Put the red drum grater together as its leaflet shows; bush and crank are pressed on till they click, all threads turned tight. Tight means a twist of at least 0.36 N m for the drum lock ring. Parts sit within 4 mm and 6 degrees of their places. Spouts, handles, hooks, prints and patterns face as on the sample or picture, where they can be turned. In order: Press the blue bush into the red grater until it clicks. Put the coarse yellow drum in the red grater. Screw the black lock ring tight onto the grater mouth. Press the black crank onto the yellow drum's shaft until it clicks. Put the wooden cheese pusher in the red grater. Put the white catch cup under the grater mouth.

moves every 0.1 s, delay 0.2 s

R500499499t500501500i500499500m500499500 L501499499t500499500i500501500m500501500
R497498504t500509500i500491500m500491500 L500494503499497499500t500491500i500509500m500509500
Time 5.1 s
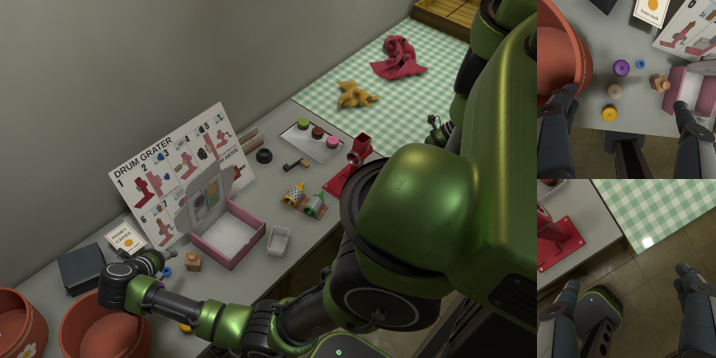C550 R628766499493596528594497533126t500425646i512574647m488574647e604706416 L428760385493596529554479582126t500575645i512426647m488426647e504700325

R491495513500501499500t500512500i500488500m500488500 L499487510498492498500t500488500i500512500m500512500
R484492525500502499500t500511500i500489500m500489500 L497477520497485497500t500489500i500511500m500511500
R477488534500502499500t500510499i500490499m500490499 L495468528496479496500t500489500i500511500m500511500
R472482543499502499500t500511500i500489500m500489500 L494460535495474495500t500489500i500511500m500511500
R467476550498502499500t500511500i500489500m500489500 L493455539495470495500t500489500i500511500m500511500
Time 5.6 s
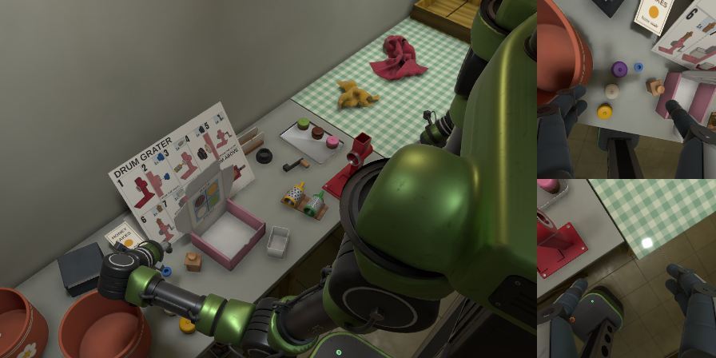C550 R623764506495596528595496531104t500439646i512560647m488560647e604705419 L427754390493597524540481589105t500561646i512440647m488440647e504700327

R464469556497501499500t500512500i500488500m500488500 L494453540495469495500t500489500i500511500m500511500
R462465558496500499500t500511500i500489500m500489500 L495455539495470495500t500489500i500511500m500511500
R462462558495500500500t500511500i500489500m500489500 L496459534496473495500t500489500i500511500m500511500
R462460557495500500500t500501500i500499500m500499500 L497465529497477496500t500489500i500511500m500511500
R463459555495500500500t500510499i500492499m500492499 L498474520498483497500t500489500i500512500m500512500
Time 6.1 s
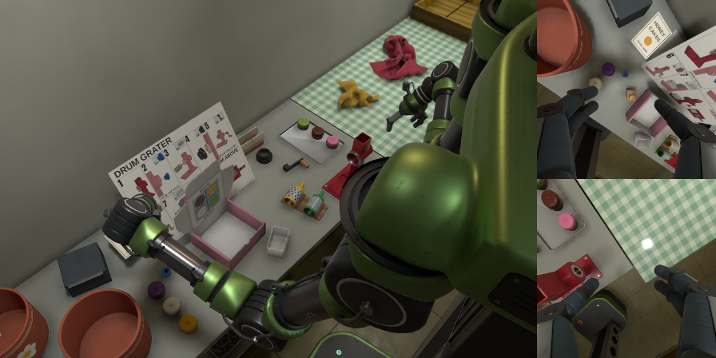C550 R608752529497597523595496530070t500456646i512543647m488543647e605700438 L424735407492599512498487599071t500545646i512457647m488457647e501697336

R463458553495499500500t500504500i500496500m500496500 L499485510i500507500m500507500
R466460548495499500500t500505500i500495500m500495500 Lt500491498i500507499m500507499
R469463543495499500500t500510498i500491499m500491499 Lt500496500i500504500m500504500
R474469536496500500500t500501500i500499500m500499500 Lt500491498i500507499m500507499
R478473530497500500500 Lt500482495i500515497m500515497
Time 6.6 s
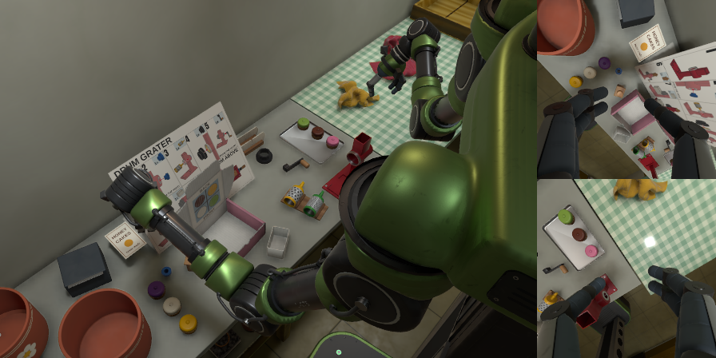C550 R593736552497599514595498531055t500464645i512536646m488536646e603687463 L424729412493599509483490598046t500531645i512468646m488468646e499695340

R484481521 Lt500495499i500504499m500504499
R491488511 Lt500505502i500497501m500497501
Rt500499500
Lt500507502
hold
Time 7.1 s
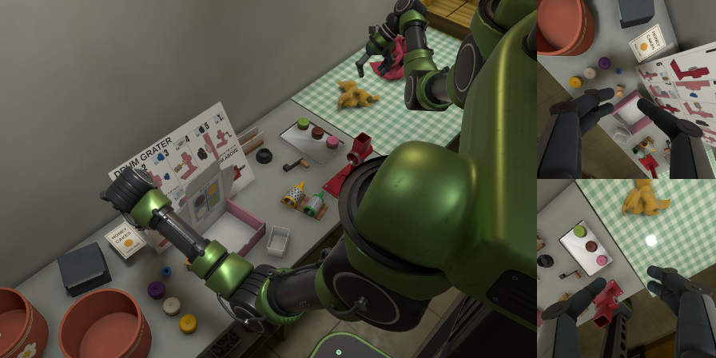C550 R586728561498599511595499531056t500463646i512536647m488536647e600678473 L424729412493599509483490598038t500527645i512473646m488473646e499695340

hold
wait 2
R501498498 L500499498
R501498497
hold
hold
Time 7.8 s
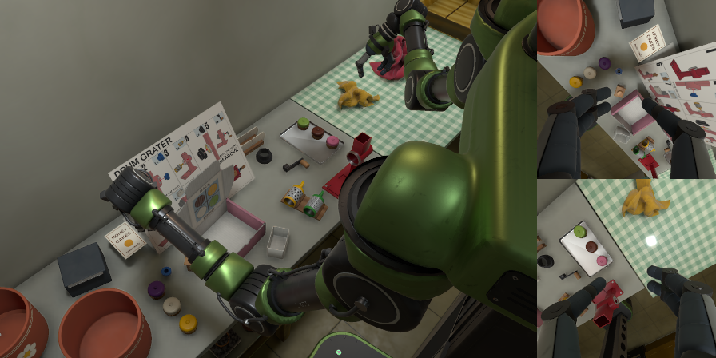C550 R586728560497599512595499531056t500463645i512536647m488536647e600678473 L423729412493599509483489598042t500530646i512471647m488471647e499695340

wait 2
R500500498 L500501498
R500504498e500504502 L500505498e499505501
R500510498e500510502 L501511498e499511501
R500517498e500517502 L501518498e499519501
R500523499e500521502 L501524499e499523501
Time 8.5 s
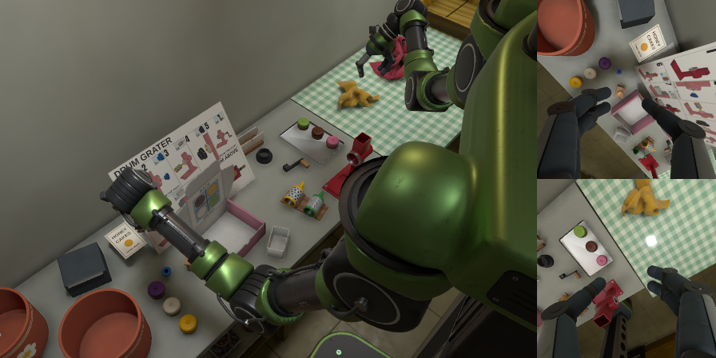C550 R586729560497599512595499531056t500463645i512536647m488536647e600680473 L423730412493599509483489598042t500530646i512471647m488471647e499697340

R500529499e500524502 L500529499e499525501
R500530499e500525501 L500530499e499526501
R501529498e500525501 L500529498e499526501
R501525498e500525501 L500526498e499525501
R501524498e500524501 L501525498e499525501
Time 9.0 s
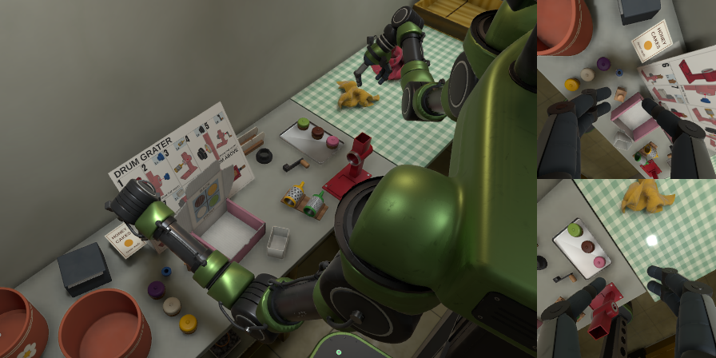C550 R586739560497599512595499531056t500463645i512536647m488536647e600688473 L424740412493599509483490598042t500530646i512471647m488471647e499705340

R500522498e500524502 L501523498e499525501
R500524498e500524502 L501524499e499525501
R500523498e500524502 L500524499e498525502
R500524498e500524502 L500525499e498525502
R500525499e500524502 L500526499e499525501
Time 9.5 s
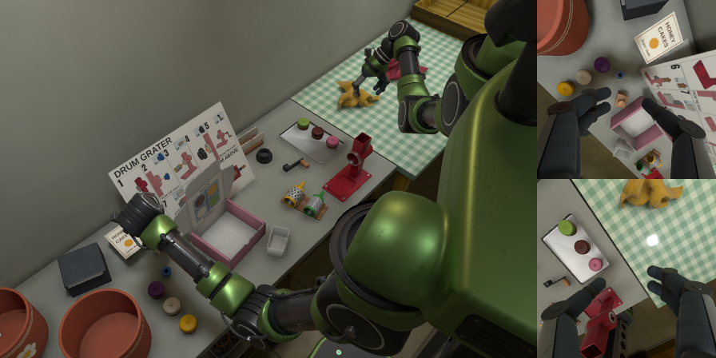C550 R586750560497599512595499531056t500463645i512536647m488536647e600699473 L424751411493599510483489598042t500530646i512471647m488471647e499716339

R500524498e500524502 L500525498e499525501
R500524498e500524502 L500524498e499525501
R500523498e500524502 L500523498e499525501
R501524498e500524502 L501525499e499525501
R501524499e500524502 L501525499e499525501
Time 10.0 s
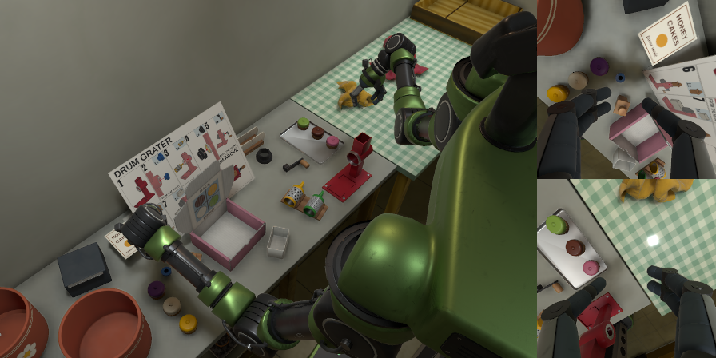C550 R586762560497599512595499531056t500463645i512536647m488536647e600712473 L424763412493599509483489598042t500530646i512471647m488471647e499729340

R501524499e500524502 L501525499e499525501
R500524499e500524502 L500524498e499525501
R500522498e500524502 L500523498e498525501
R500519498e500524502 L500520499e498524502
R500513498e500519502 L500514499e498519502
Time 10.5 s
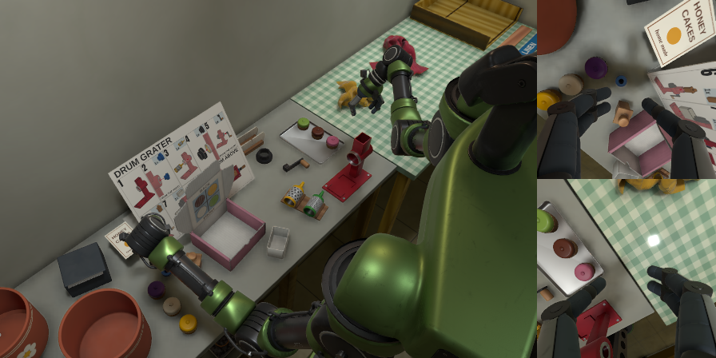C550 R586773560497599512595499531056t500463645i512536647m488536647e600723473 L424774412493599509483490598042t500530646i512471647m488471647e499740340

Re500511502 Le498511502
hold
hold
hold
R489500499499500500500 L500502499499494499500
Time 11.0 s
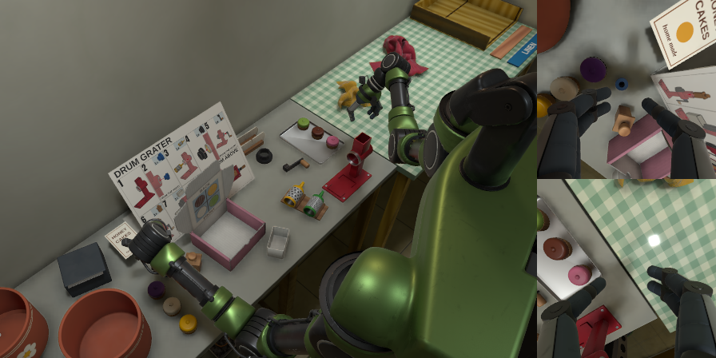C550 R586778560497599512595499531056t500463645i512536647m488536647e600728473 L424779412493599510483489598042t500530646i512471647m488471647e499745340

R477500499 L500504499498488498500
R462500499497500500500 L500505500496482496500
R451500498497500500500 L500507500496479495500
R440499498496500499500 L500507500496477495500
R431500497496500499500 L500509500496476496500
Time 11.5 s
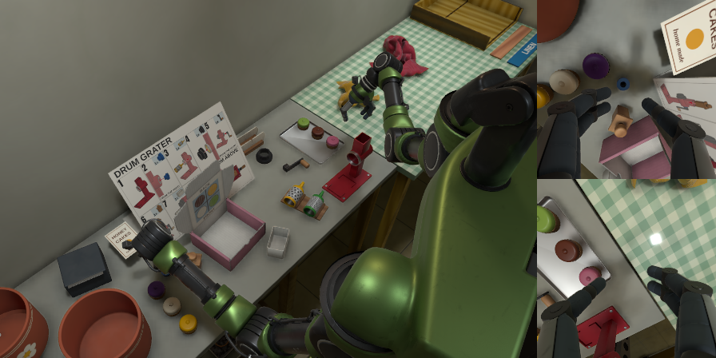C550 R576778560498600509595500531056t500463645i512536647m488536647e596727474 L424780412496600505466494594042t500530646i512471647m488471647e499745341

R426499497496500499500 L500511500496478496500
R426499496496501499500 L500515499496482497500
R432499495497501500500 L500517499498489498500
R439498494497501500500 L501518498
R449498494 L501512498500498500500
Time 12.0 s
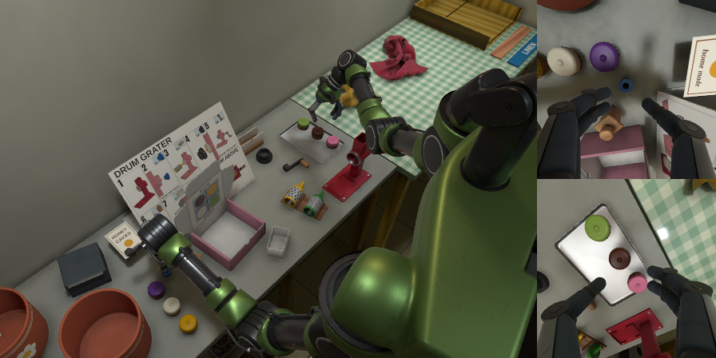C550 R545779559500600503595499531056t500463645i512536647m488536647e581720478 L423786412501600499440502580042t500530646i512471647m488471647e499744344

R458497494498500500500 L501506498
R474498496
R487498497
hold
hold
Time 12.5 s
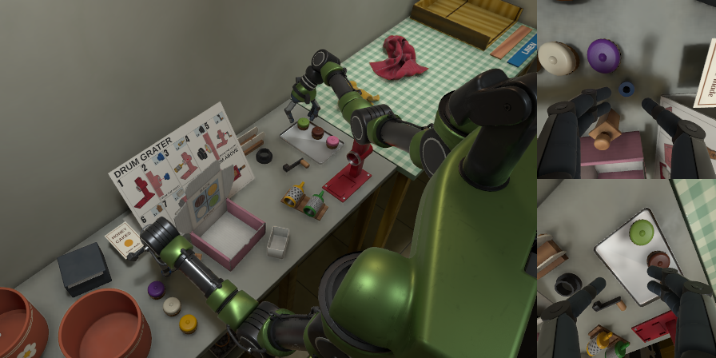C550 R529778557500600500595500530056t500463645i512536647m488536647e573714480 L423789412501600499438502579042t500530646i512471647m488471647e500744343

hold
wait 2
L500506499
L500513499
L500522499
L500526499
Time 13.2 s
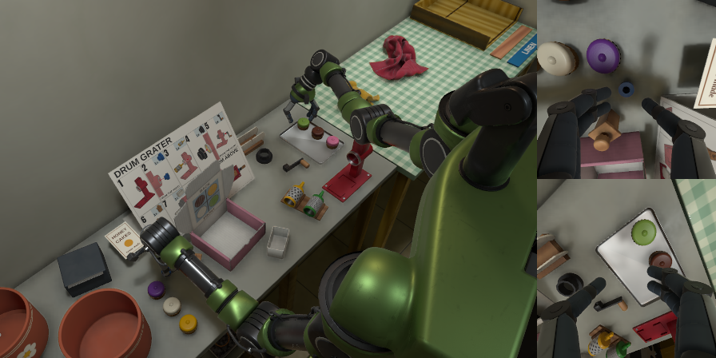C550 R529778557500600500595500530056t500463645i512536647m488536647e573714480 L423791412501600499438502579042t500530646i512471647m488471647e500745343

L500527499
L501524499
L501519499
L501515499
hold
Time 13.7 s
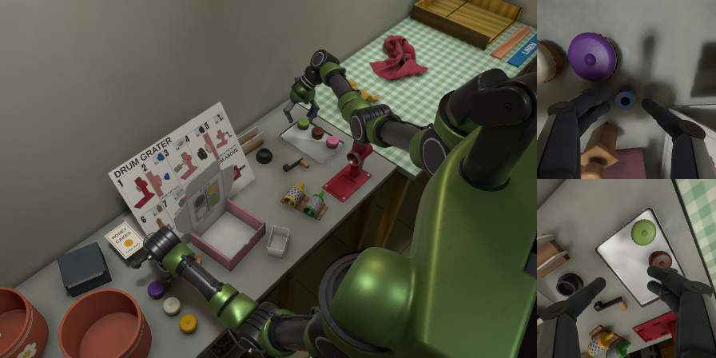C550 R529778557500600500595500530056t500463645i512536647m488536647e573714480 L423801412501600498438502579042t500530646i512471647m488471647e500745343

hold
hold
hold
L501498498
L501493498t500497499i500503499m500503499
L501491498t500496499i500504499m500504499
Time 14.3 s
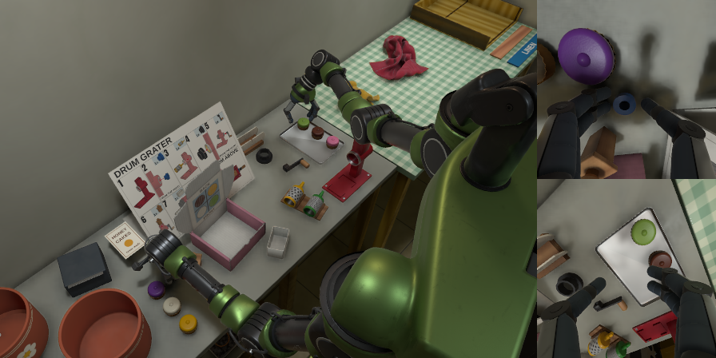C550 R529778557500600500595500530056t500463645i512536647m488536647e573714480 L423803412501600499438501579041t500529645i512471647m488471647e500745343

L500490499
Lt500497500
Lt500501501i500499501m500499501
Lt500498500i500502500m500502500
Lt500501500i500500501m500500501
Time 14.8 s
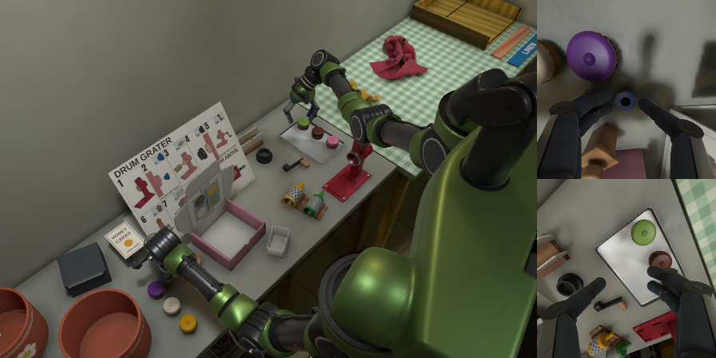C550 R529778557500600500595500530056t500463645i512536647m488536647e573714480 L424800412501600499438502579034t500525645i512474646m488474646e500745343

Lt500496499i500503499m500503499
Lt500500501i500501500m500501500
Lt500499501i500503500m500503500
Lt500497501i500504501m500504501
Lt500496500
Lt500495500i500505500m500505500
Lt500495500i500506500m500506500
Lt500501500i500506500m500506500
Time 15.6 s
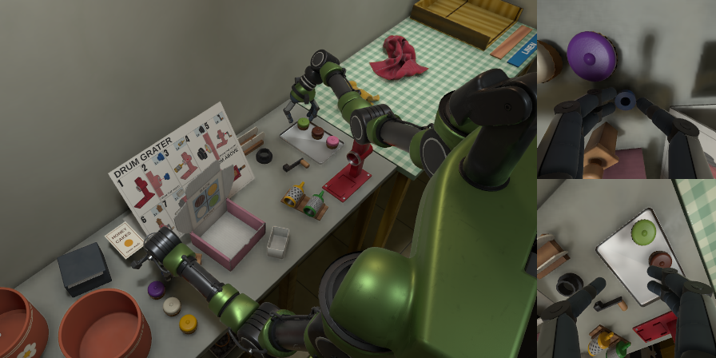C550 R529778557500600500595500530056t500463645i512536647m488536647e573714480 L423800412501600499438502579026t500521645i512479647m488479647e500745343

Lt500497499i500502499m500502499
Lt500495498i500503498m500502498
Li500501499
Lt500493498i500503499m500503499
Li500504499m500504499
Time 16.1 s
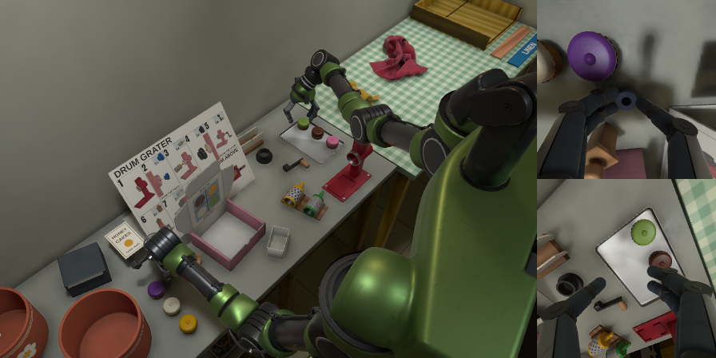C550 R529778557500600500595500530056t500463645i512536647m488536647e573714480 L423800412501600499438502579023t500521645i512481647m488481646e500745343

hold
hold
L500489498
L501478498499501501500
L504466495495504503500
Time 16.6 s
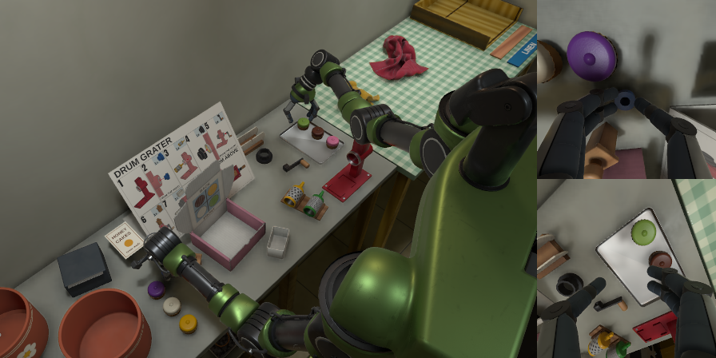C550 R529778557500600500595500530056t500463645i512536647m488536647e573714480 L423800412501600499438502579022t500519645i512480647m488480646e500745343

L510461489490506504500
L523462479484508506500
L537468469480508507500
L549478460478507508500
L556485455477506508500
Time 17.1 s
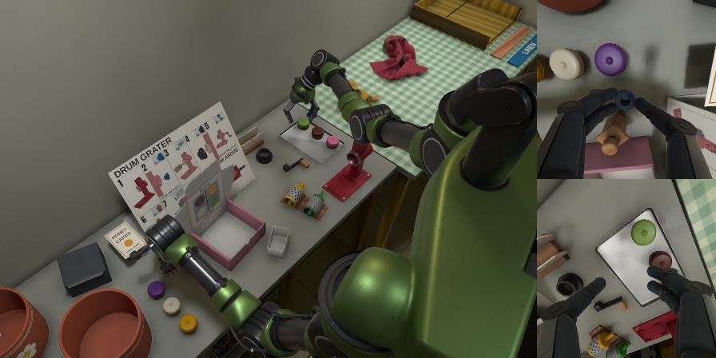C550 R529778557500600500595500530056t500463645i512536647m488536647e573714480 L428786408495599486444509582022t500519645i512480647m488480646e505747343

L559490453477505508500
L560492452476505508500
L560494452477505508500
L560495452477505508500
L558495453478504508500
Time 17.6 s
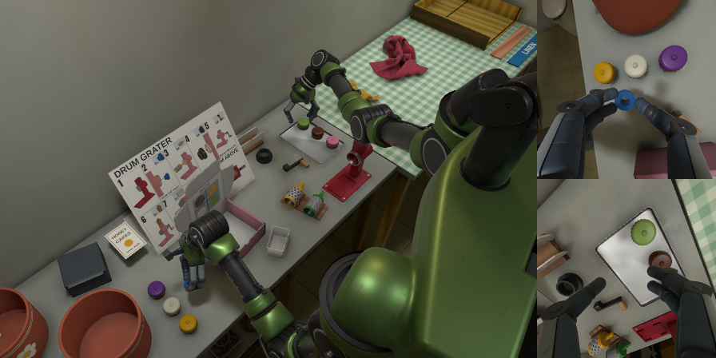C550 R529778557500600500595500530056t500463645i512536647m488536647e573714480 L449780391482590459449527581022t500519645i512480647m488480646e519753335

L555495454479503508500
L550496458481503507500
L544497462483503506500
L538497468485503505500
L531498474488502504500
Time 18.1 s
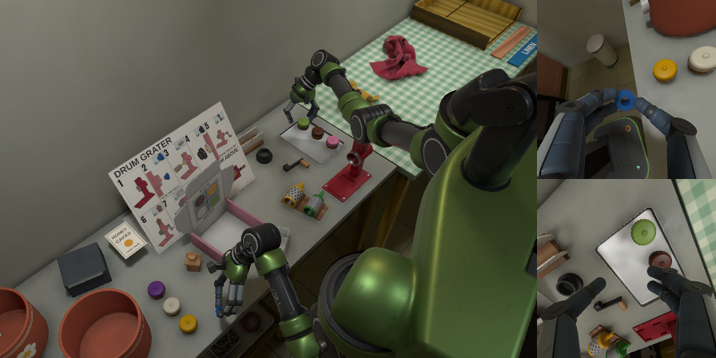C550 R529778557500600500595500530056t500463645i512536647m488536647e573714480 L474777370468568434449546573022t500519645i512480647m488480646e534756316

L520499483492501502500
hold
L503499496
hold
hold
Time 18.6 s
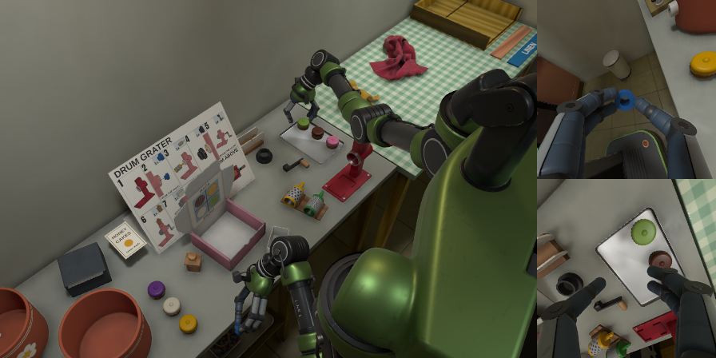C550 R529778557500600500595500530056t500463645i512536647m488536647e573714480 L484776361464558427449554567022t500519645i512480647m488480646e536756310

L500500499
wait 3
L500500499
hold
hold
L501500499 B500499500
B499495499
B498489498
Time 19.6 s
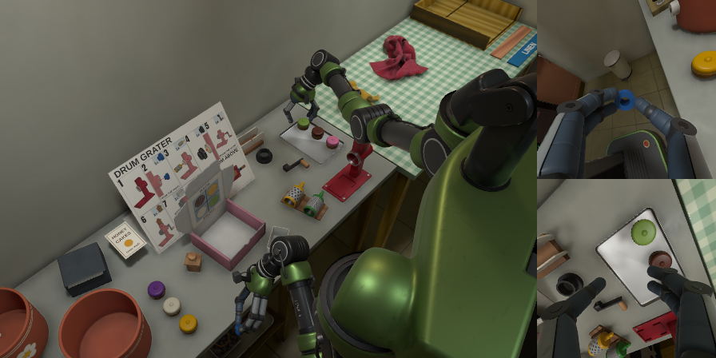C550 R529778557500600500595500530056t500463645i512536647m488536647e573714481 L484776361464557426449554567022t500519645i512480647m488480646e536756310

B498483497
B497477497
B496471496
R501500500 B495466495
B494462494
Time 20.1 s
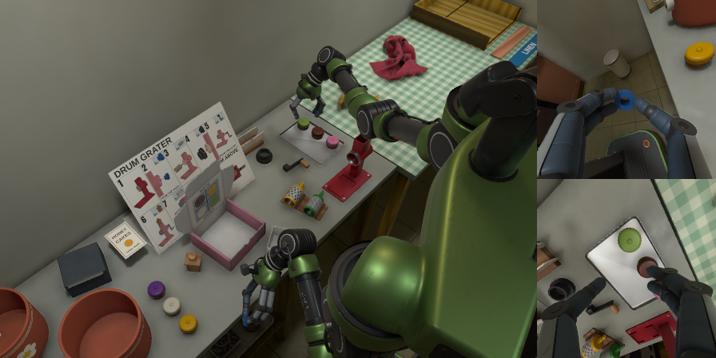C550 R538778565500600500596500529056t500463645i512536647m488536647e581714488 L491777370464558427450554567022t500519645i512480647m488480646e543756318

B494457493
B493452493
B493448492
B492445492
B491442491
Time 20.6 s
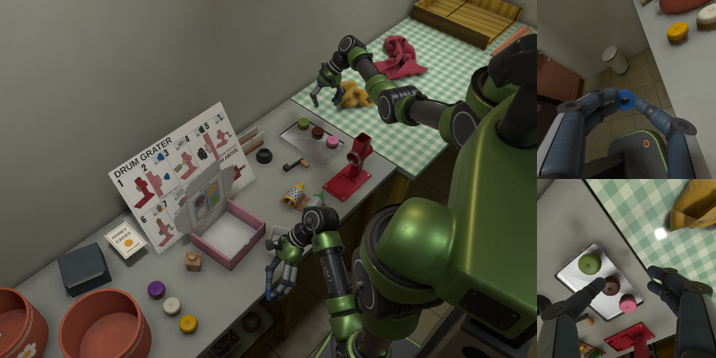C550 R559778583500600500596500527056t500463645i512536647m488536647e600714505 L508777389462558428451554569022t500519645i512480647m488480646e558756336

B491439490
B491436490
B490434490
B490433490
L500500499 B490433489
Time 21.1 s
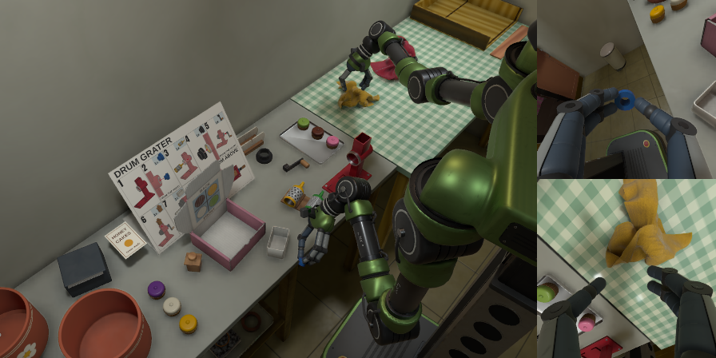C550 R590778608500600500597500524056t500463645i512536647m488536647e628714529 L532777416459557429454554570022t500519645i512480647m488480646e580756361

B490433489
B490433490
B490433490
B490434490
B490436490
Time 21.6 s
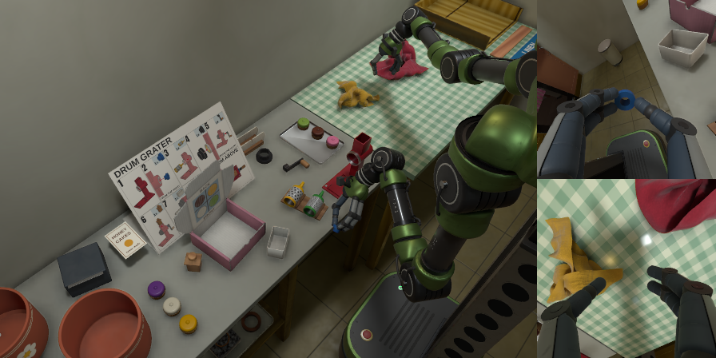C550 R621778632500600500598500520056t500463645i512536647m488536647e654714548 L556777442457557431456554572022t500519645i512480647m488480646e600756382

B491439491
Lt500495499i500505499 B492442491
B492445491
B492448492
B493452493
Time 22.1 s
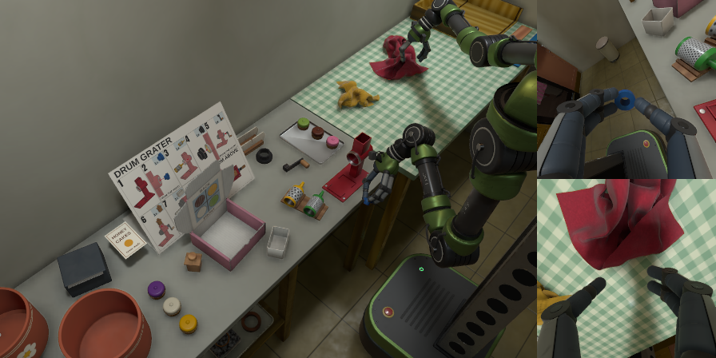C550 R657778656500600500599500516056t500463645i512536647m488536647e689714574 L584777469454557432459554574022t500520645i512481647m488481646e628756410

B494457493
B495462494
B495467495
B496472496
B497478496
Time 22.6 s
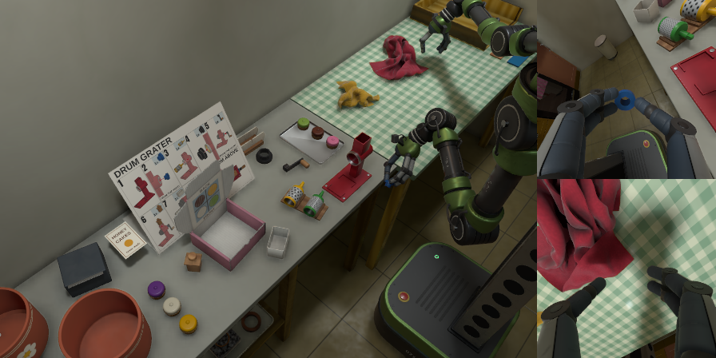C550 R677779670500600500599500514056t500463645i512536647m488536647e706714586 L601777484452557433461554574022t500520646i512481647m488481646e642756423

B498483497
B498489498
hold
hold
hold
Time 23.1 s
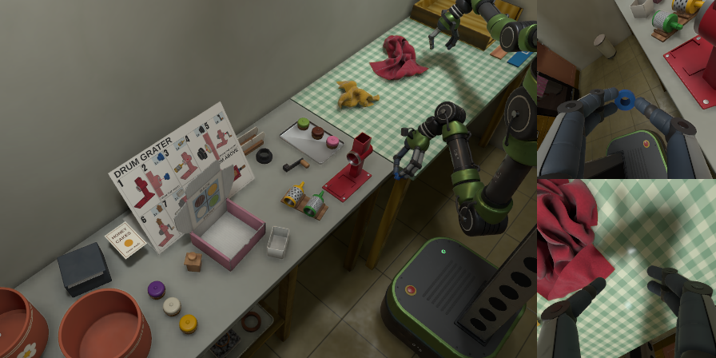C550 R687779676500600500599500513056t500463645i512536647m488536647e717714592 L609777491452557434461554575022t500520646i512481647m488481646e651756431

hold
hold
hold
L499500509497501502500
L497500519494502504500
